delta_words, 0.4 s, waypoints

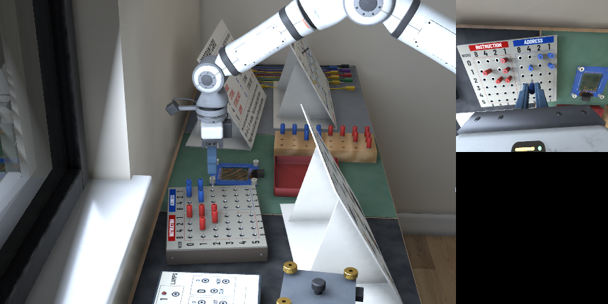R -40 746 1493, 0 100 0, -5 0 100, 12. Base. Camera 880, 0 43 90, 100 0 0

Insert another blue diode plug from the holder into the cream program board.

R down 29 near 1 close 12
